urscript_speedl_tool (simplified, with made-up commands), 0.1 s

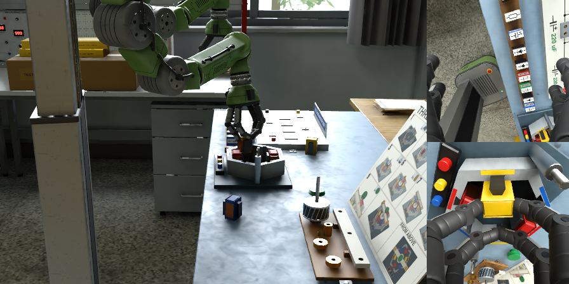R 100 473 1409, 13 97 -23, 86 0 50, 27, tips 18 -21 146, 18 22 146, -18 5 141, -18 -5 141. L 20 333 1839, 0 100 0, 95 0 -32, 126, tips 18 74 147, 18 -74 147, -18 -74 147, -18 74 147. Base. Camera 574, 0 33 94, 100 0 0

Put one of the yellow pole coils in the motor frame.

right: speedl(in_tool([0.007, 0.001, 0.025, 0.00, 0.00, 0.00]), a=5)
right: rq_move(229)
right: set_thumb([0.000, 0.000, 0.000])
right: set_index([0.000, 0.000, 0.000])
right: set_middle([0.000, 0.000, 0.000])
right: set_ring([0.000, 0.000, 0.000])
left: speedl(in_tool([0.000, 0.000, 0.000, 0.00, 0.00, 0.00]), a=5)
left: rq_move(0)
left: set_thumb([0.000, 0.000, 0.000])
left: set_index([0.000, 0.000, 0.000])
left: set_middle([0.000, 0.000, 0.000])
left: set_ring([0.000, 0.000, 0.000])
set_base([0.000, 0.000, 0.00])
